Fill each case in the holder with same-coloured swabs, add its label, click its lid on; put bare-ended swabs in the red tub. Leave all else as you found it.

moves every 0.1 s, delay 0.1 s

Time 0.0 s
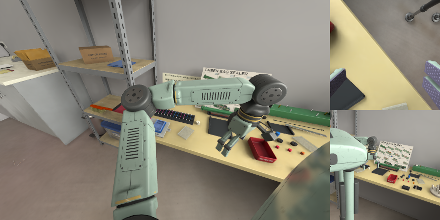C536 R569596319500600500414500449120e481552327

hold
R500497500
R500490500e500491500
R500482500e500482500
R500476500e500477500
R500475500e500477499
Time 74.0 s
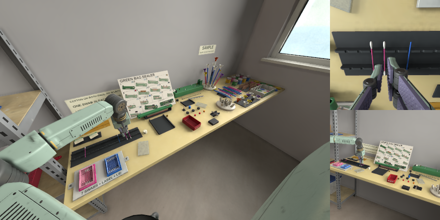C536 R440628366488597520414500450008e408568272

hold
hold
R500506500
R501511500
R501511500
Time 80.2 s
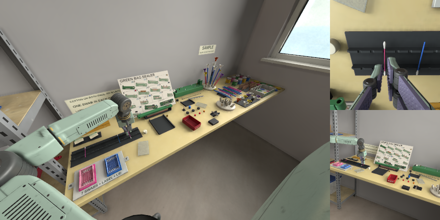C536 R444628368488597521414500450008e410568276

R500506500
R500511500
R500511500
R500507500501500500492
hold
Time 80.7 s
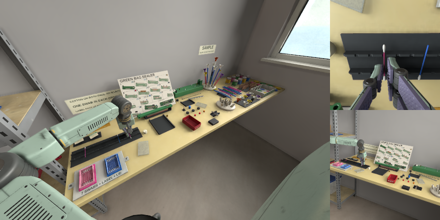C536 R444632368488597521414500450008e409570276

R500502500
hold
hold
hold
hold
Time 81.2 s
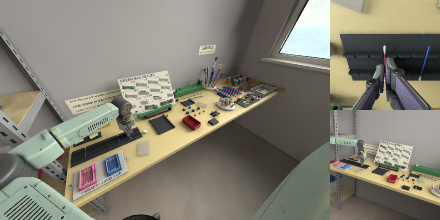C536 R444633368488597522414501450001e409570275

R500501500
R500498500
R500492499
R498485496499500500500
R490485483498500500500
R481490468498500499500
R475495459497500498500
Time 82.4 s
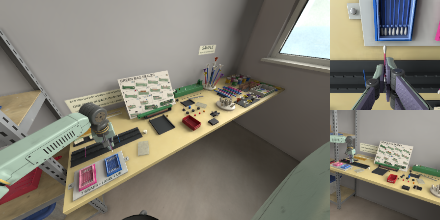C536 R427627339492599515414500450001e404567247

R473501454496500498500e503506454
R473501454496500498500e505508454
R473501455497500498500
R474501456497500498500
R480503464497500499500
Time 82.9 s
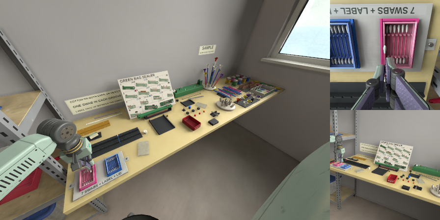C536 R412627314496599509414501450001e406571221

R486505476497500499500
R492505488
R497504496
hold
hold
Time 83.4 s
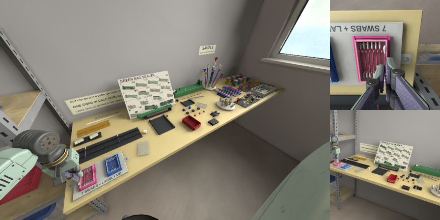C536 R407629304497600506413500450001e409572210

hold
R501503501
R501505501500500500510
R501504500500500500503
hold
R500499500
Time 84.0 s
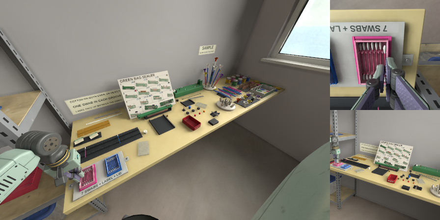C536 R408631305497600506413500450001e409573211

R499498500
R500495500
R500492500
R500489500500499500500
R499488502500497500540
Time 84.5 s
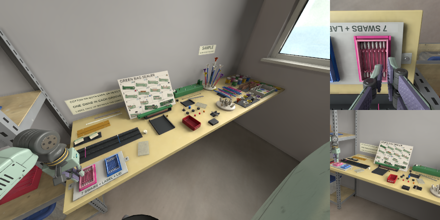C536 R408628305497600506414500450008e409572211

R497492508500492500500
R496496515500486500500
R495499519500483499500
R493500521500482499500
R493501522500482499500
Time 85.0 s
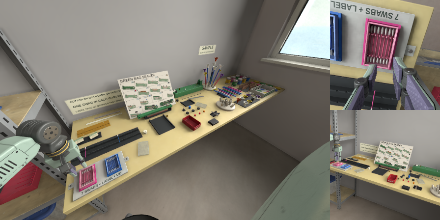C536 R405625311497600505427501432033e407568217

R494501521500482500500
R494500521500482500500
R493500522501482500500
R493501521501482500500
R493500522500482500500
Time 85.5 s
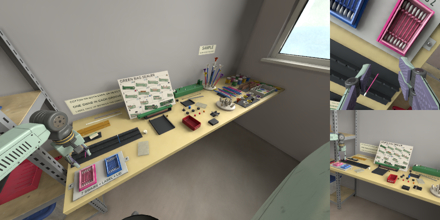C536 R402625323496600504454502411048e405567229

R494500521500483499500
R494501522500482499500
R493501521500482500500
R493500522501482500500
R494500522501482500500
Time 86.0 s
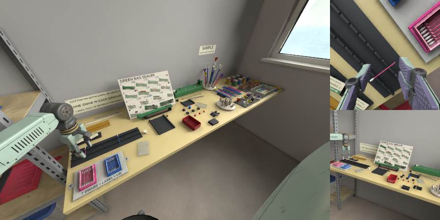C536 R398626335497600502487501401048e404566242

R494501521500482500500
R494500521500483499500
R493500521501482499500
R493501521501482500500
R494501522500482500500
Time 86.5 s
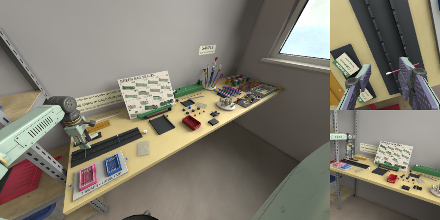C536 R395626347498600501521502402048e405566255

R494500522500482500500
R494500522500482500500
R493500521500482500500
R493501520501483500500
R494502520501483500500
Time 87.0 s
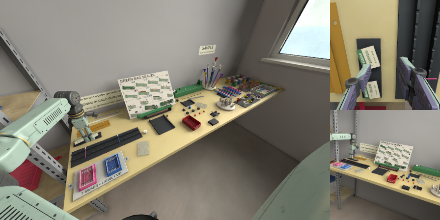C536 R391626359499600500553501415048e407566268

R495503518500483499500
R496505513500486500500
R498506507500489500500
R499504503501494500500
R500502501501498500500
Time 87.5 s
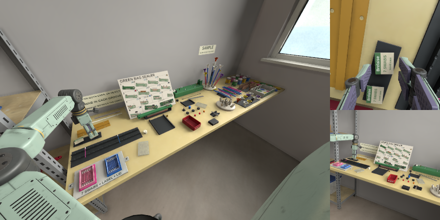C536 R389628366500600500573500432048e410568278

hold
hold
hold
R500504501499500501500
R500509501499501502500
R500511501
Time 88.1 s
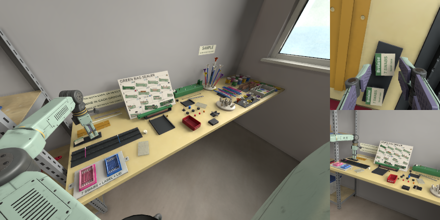C536 R389630366499600500574501433048e410569278

R500510500500500500486
R500507500500500500500
hold
R500501500
hold
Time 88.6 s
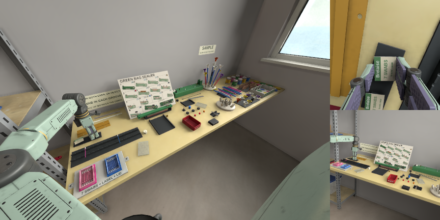C536 R389634366498600500573501432037e410570278

hold
R500500500500500500497
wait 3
R500498500
R501490500
R504483497
R515482485500502500500
R527486473500505500500
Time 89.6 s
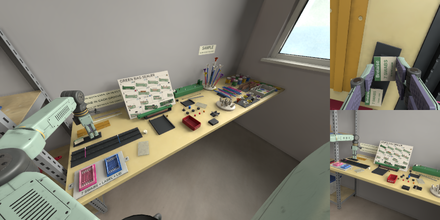C536 R390629365498600500573501432037e410568278

R535492465500507499500
R539497462500507499500
R541500460499507499500
R542500459499507498500
R541500460499507498500
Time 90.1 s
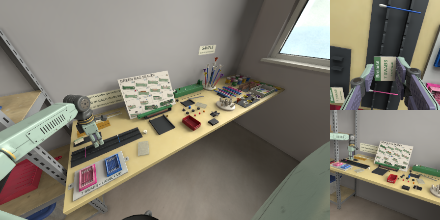C536 R410626345498600500564502423037e406562257

R541501461499507499500
R541501461500507499500
R539501462500506498500
R533504468499505498500
R524509478499504499500
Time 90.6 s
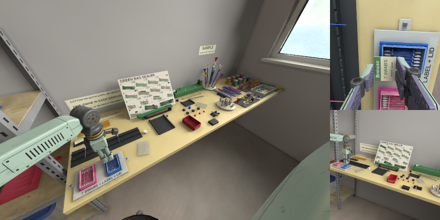C536 R432626325499600501554501416037e405559239

R513509489
R503506496499501499500
R500503499
hold
hold
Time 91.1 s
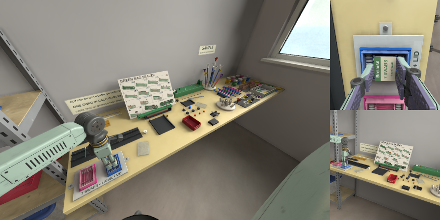C536 R436629320500600500551500414037e406560236

R501503501
R501505501
R501505500
R501503500501500500505
hold
R500500500500500500500
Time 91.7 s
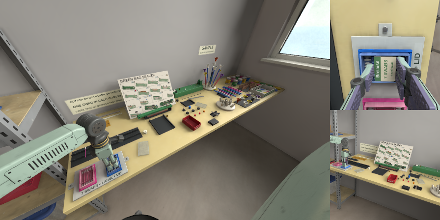C536 R437631320500600500551500414037e405561236

R499500500
hold
hold
hold
R500499500
R500498500
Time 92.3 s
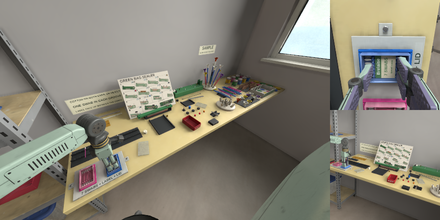C536 R437631320500600500551500414042e405561236

R500494500
R500491501
R497488502
R491488504500500500506
R478492511500498500500
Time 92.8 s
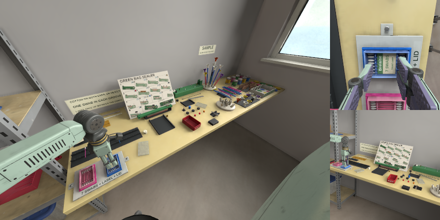C536 R436627321500600500551500414042e406559236

R465496519500497500500
R459500523500497500500
R456501525500497500500
R454501525500496501500
R455501525500496501500
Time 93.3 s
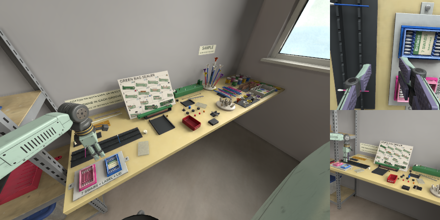C536 R415625332501600500556499417048e405561241

R454501525501496501500
R454501526501497501500
R454502525500497501500
R454501525500496501500
R455501525501496501500
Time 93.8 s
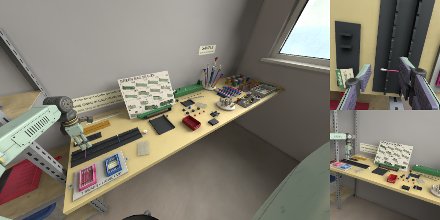C536 R390626346501600499561499421048e405565255

R458502524501497501500
R467504519501498501500
R477506513500498502500
R487506507500499502500
R496505503
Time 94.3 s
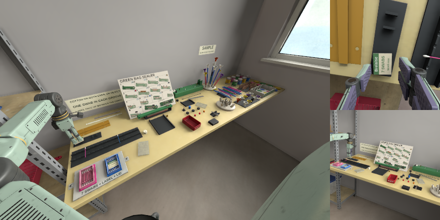C536 R372628355500600499565499424048e408569272

hold
hold
hold
R500504501
R500509501
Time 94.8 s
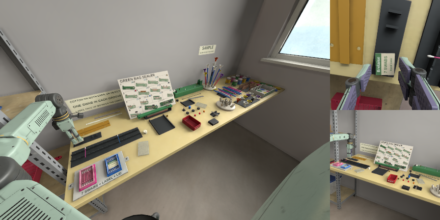C536 R372629356499600500565500424048e408570273

R500512501499500500500
R500510500499500500487
R500506500
R500503499
hold
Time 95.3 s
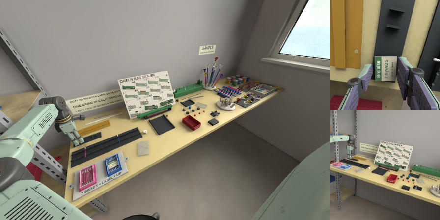C536 R372634356499600499565500424040e408572274

hold
R500500500500500500497
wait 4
R500498500
R500490500
R503483497
R513482484500502500500
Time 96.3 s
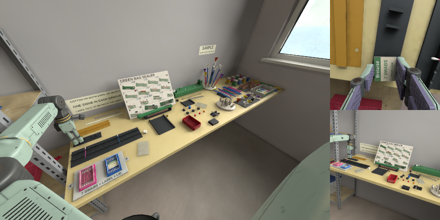C536 R372631356499600499565500424037e408571273

R524486470500503500500
R530492462500504500500
R534497458500504499500
R536500456500504499500
R535500457500504499500
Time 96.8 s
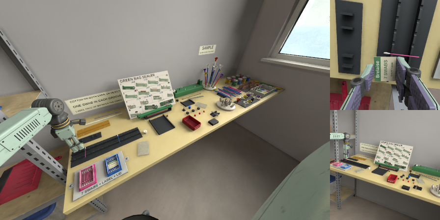C536 R386626338498600500560501420037e405565252

R536500456500504498500
R536500456500504498500
R535501457499504499500
R534501459499504499500
R528505467499504499500
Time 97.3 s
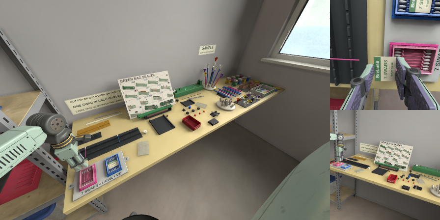C536 R406626314499600500554501416037e407561226

R520509476
R510509488500501498500
R503506496
hold
hold
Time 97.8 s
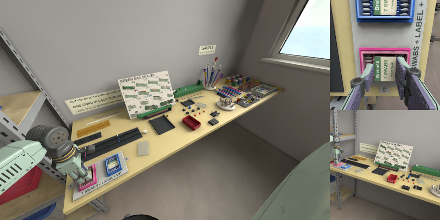C536 R413629306500600501551500414037e409562215

hold
R500503500
R500505501
R500505501
R500503500500500500505
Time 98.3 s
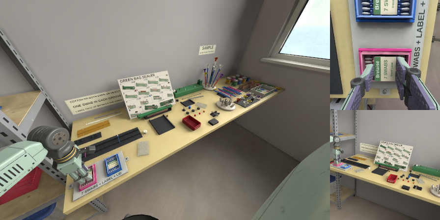C536 R413631306500600500551500414037e409563216

hold
hold
hold
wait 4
R500498500
R500494500
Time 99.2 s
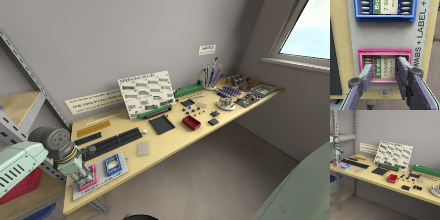C536 R413631306500600500551500414042e409563216

R500491500
R501488501
R504487504500501500500
R517492512500504500500
R530498520500506501540
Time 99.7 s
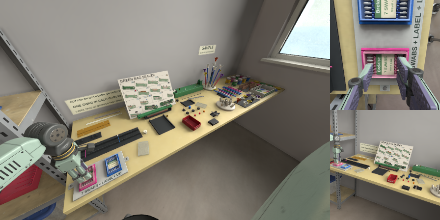C536 R414626307500600500551500414042e409561216

R538501526499506501540
R541502528500507500540
R542503528500507499540
R542502527500507499540
R542502528500507500540
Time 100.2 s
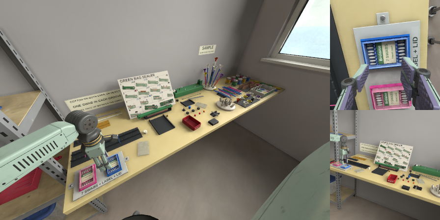C536 R434626320500600500540500408060e406559235

R542502528501507500500
R542502529501507500500
R541502528500507499500
R541502528500507499500
R539503527501507500500
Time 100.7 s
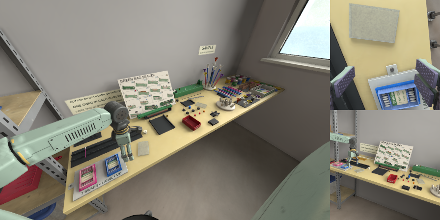C536 R457627335500600500527500404100e408557260

R529507519501506500500
R518510512500505499500
R508509506
R503505502501501500500
hold
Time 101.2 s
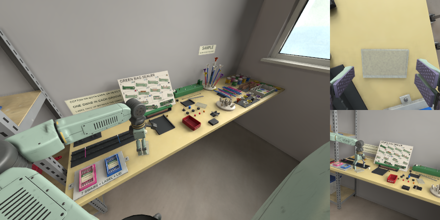C536 R471631345500600499518499402100e412559277

hold
R499500500
hold
R500501500
R500506500
R500511500
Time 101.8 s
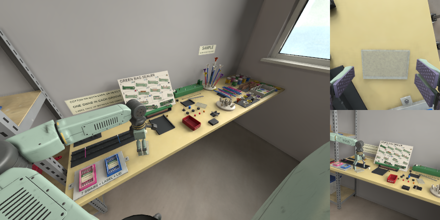C536 R471631345500600500518500402100e412559277

R500513500
R500511500500500500485
R500507499
R500504500
R500501500
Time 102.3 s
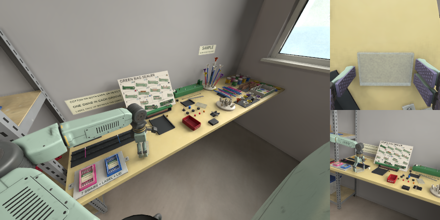C536 R470637345500600500518500402094e412562277

hold
hold
R500500500500500500495
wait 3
R500498500
R500491500
R498484499500499500500
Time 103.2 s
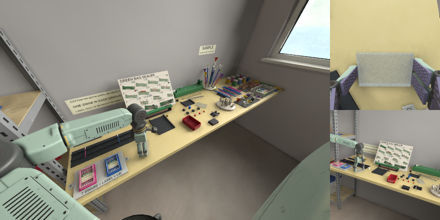C536 R471636345500600500518500402089e412562277

R489479493500496500500
R478478485500494500500
R467486478500493500500
R460495473499493500500
R457500470499493500500
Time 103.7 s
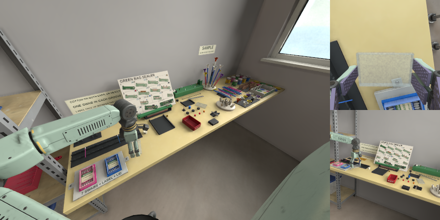C536 R459627337500600501527501404089e409557266

R456500471500493500500
R455500470500493500500
R457500471499493500500
R457500471499493500500
R456500471500493500500
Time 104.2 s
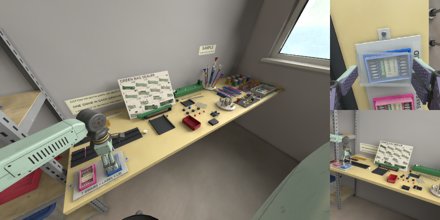C536 R435627321500600500539500408089e406559238

R457500471500493501500
R459501472499493501500
R468504479499494500500
R478508486500496500500
R489508492500497501500
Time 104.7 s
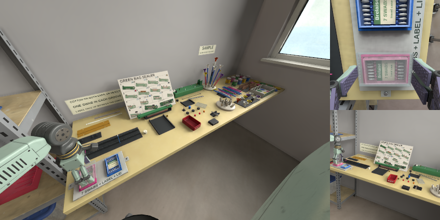C536 R414628307501600500550500413089e409561218

R497505497
hold
hold
hold
R500502501
R500505501
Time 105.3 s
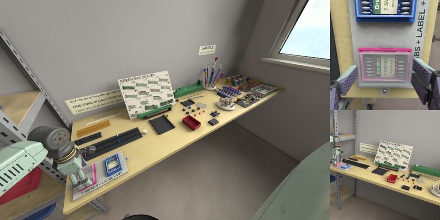C536 R413630306500600500552500414089e409562216

R500506500
R501505500
R501505500
R500505500
hold
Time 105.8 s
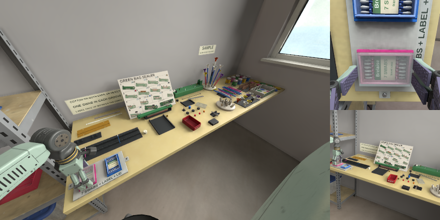C536 R413633306500600500552500414089e409563216

hold
R500502500500500500510
R500502500500500500506
hold
hold
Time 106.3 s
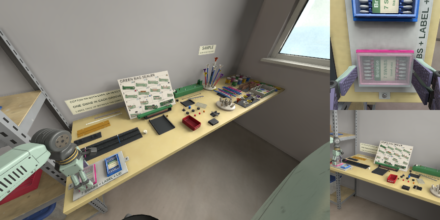C536 R413633306500600500552500414093e409564216

hold
R500499500
R500498500
hold
R500496500
R500490500
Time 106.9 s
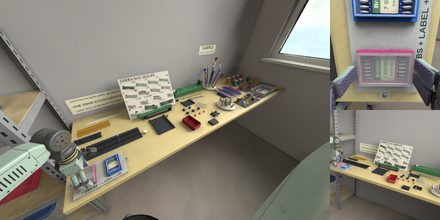C536 R413633306500600500552500414095e409563216

R500488500500500500473
R500493500
hold
hold
R500501500
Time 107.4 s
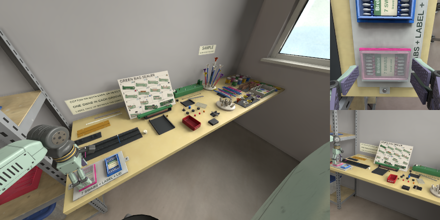C536 R413629306500600500552500414084e409562216

hold
R500502500
R500504500
R500505500
R500506500
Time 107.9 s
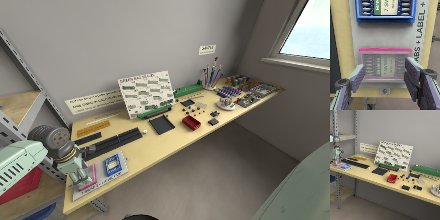C536 R413630306500600500552500414068e409562216

R500509500
R500511500
R500513500
R500514500
R500515500500500500496
